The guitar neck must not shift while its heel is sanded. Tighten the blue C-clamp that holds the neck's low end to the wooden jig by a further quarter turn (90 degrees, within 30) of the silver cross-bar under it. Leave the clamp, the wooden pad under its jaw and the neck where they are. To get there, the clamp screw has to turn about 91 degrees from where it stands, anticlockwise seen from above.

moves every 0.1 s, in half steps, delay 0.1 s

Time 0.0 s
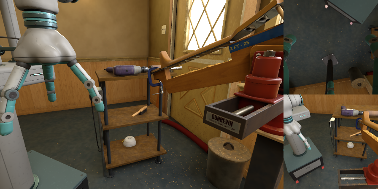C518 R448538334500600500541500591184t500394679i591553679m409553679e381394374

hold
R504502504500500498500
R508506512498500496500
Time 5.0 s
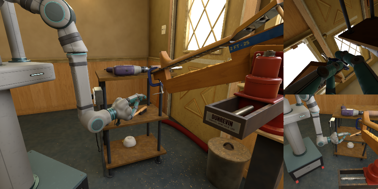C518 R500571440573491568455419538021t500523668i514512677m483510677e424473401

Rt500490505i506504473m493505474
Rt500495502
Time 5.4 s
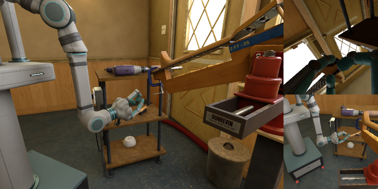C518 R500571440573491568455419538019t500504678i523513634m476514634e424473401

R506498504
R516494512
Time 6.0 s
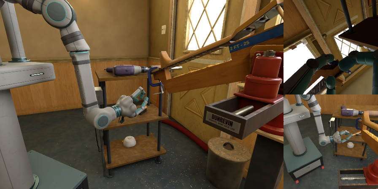C518 R506569445573491568454419537019t500500679i525514632m475515632e424472404

R542478524
R536476508
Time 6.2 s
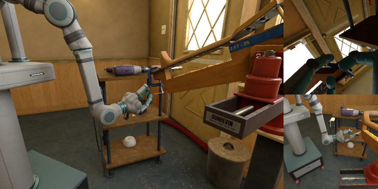C518 R512566449573491568454419537019t500500679i525514632m475515632e424471406

R522484490
R510486480
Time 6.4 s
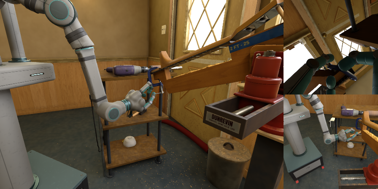C518 R516564450573491568455419537019t500500679i525514632m475515632e425470406

R502490476
R502490472
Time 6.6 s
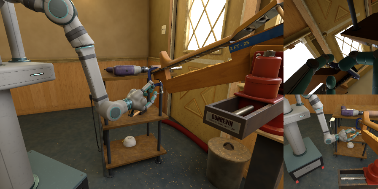C518 R517562448573491568455419538019t500499679i525514632m475515632e425469405

R506490470
R510488472
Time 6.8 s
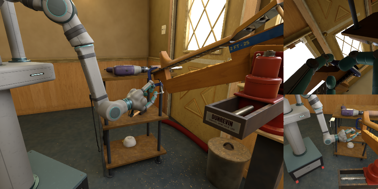C518 R517561445573491568455419538020t500499679i525514632m475515632e425468403

R514486474t500502499
R518486476
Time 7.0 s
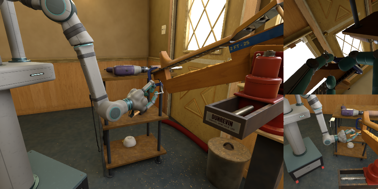C518 R518561443572491568455419538020t500499679i525514632m475515632e426467401

R524486478
R528484480
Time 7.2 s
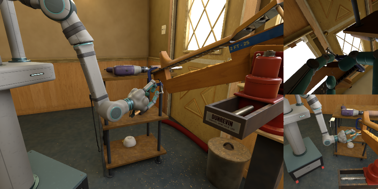C518 R520560441572491568455419538020t500501678i525514632m475515632e426467399

R530484484
R532486488t500497502
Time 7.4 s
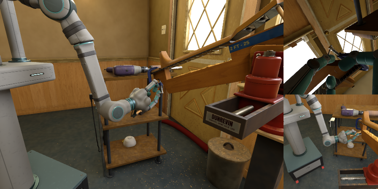C518 R523558439572491569455419538021t500504677i525514632m475515632e427467397

R532488494t500495503
R534488498t500493505
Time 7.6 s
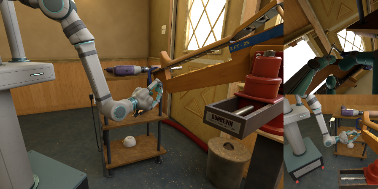C518 R525558438572491568455419537023t500506675i525514632m475515632e427467396

R532488500t500491506
R524492502
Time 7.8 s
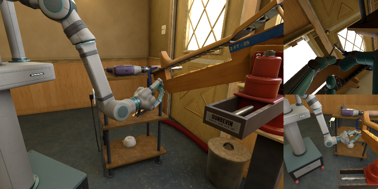C518 R528557438572491568455419537024t500507675i525514632m475515632e427467396

R510498500t500491505
R496498494t500490506
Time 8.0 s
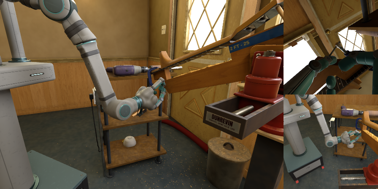C518 R529557438572491568455419537024t500508675i525514632m475515632e428467396

R474504484t500489506
R452512475t500489506
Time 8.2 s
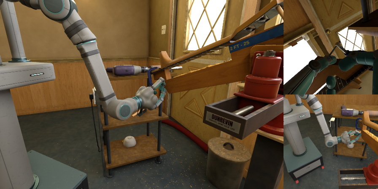C518 R528556437573491568455419538021t500503678i525514632m475515632e427466396

R438516469t500493503
R438516463t500501499
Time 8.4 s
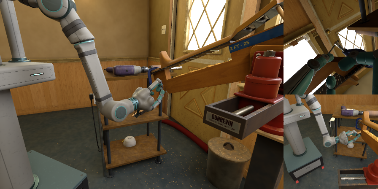C518 R524558435573491568455419538021t500497681i525514632m475515632e427466395

R440520459t500504497
R442520461t500505497
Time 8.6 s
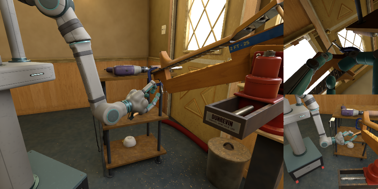C518 R517559431573491568455419538022t500495682i525514632m475515632e426465392

R454518468
R470510478
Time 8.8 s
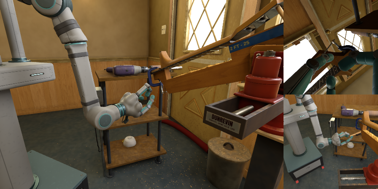C518 R510562426573491568455419538020t500499679i525514632m475515632e425465390

R486506488
hold
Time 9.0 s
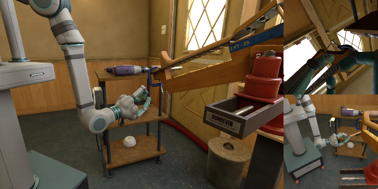C518 R506563423573491568455419538019t500500679i525514632m475515632e425466387

R500500500
R500498500
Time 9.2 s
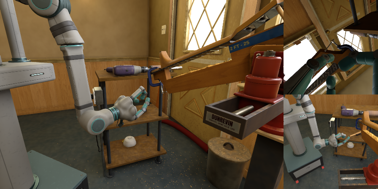C518 R506564423573491568455419538019t500500679i525514632m475515632e425466387

hold
Rt500493503i501501506m498500506
Rt500465510i512507528m488507528
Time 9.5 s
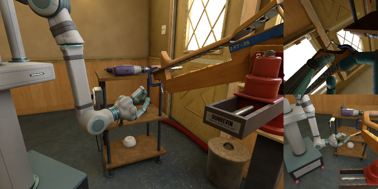C518 R506563423573491568455419538019t500500679i525514633m475515632e425466387

Rt500434510i538522545m462522545
Rt500417499i555532537m445532537
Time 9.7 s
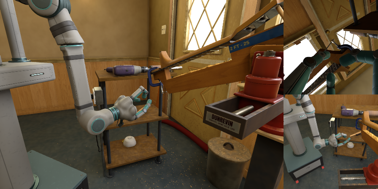C518 R506563423573491568455419538045t500477687i532518653m468518652e425466387

Rt500433490i548528517m452528517
Rt500461489
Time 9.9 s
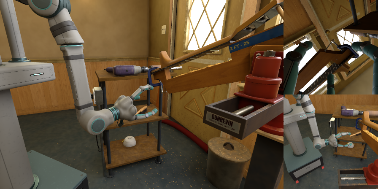C518 R506563423573491568455419538143t500420687i571541681m429541680e425466387

Rt500484494i513508498m486508498
hold
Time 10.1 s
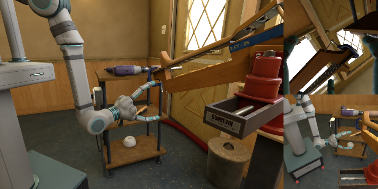C518 R506563423573491568455419538182t500397680i587550680m414550680e425466387

hold
hold
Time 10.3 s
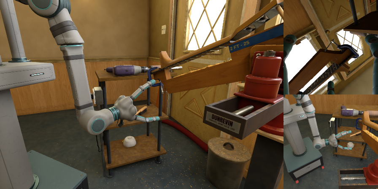C518 R506563423573491568455419538184t500395679i591553679m409553679e425466387

hold
hold
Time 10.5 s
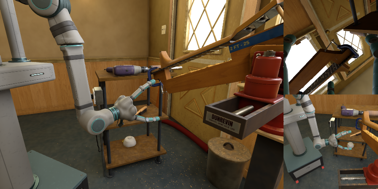C518 R506563423573491568455419538184t500394679i591553679m408553679e425466387

hold
hold
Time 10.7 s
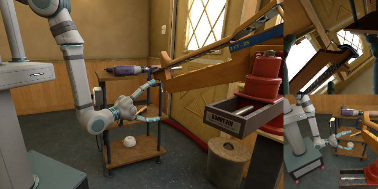C518 R506563423573491568455419538184t500394679i591553679m408553679e425466387

hold
hold
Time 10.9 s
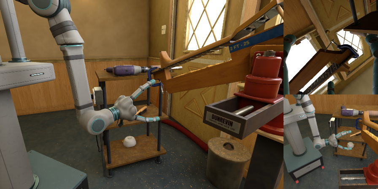C518 R506563423573491568455419538184t500394679i591553679m408553679e425466387

hold
hold
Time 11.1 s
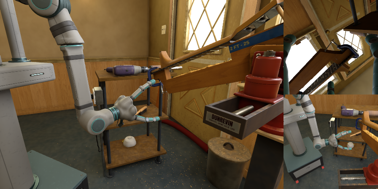C518 R506563423573491568455419538184t500394679i591553679m408553679e425466387

done
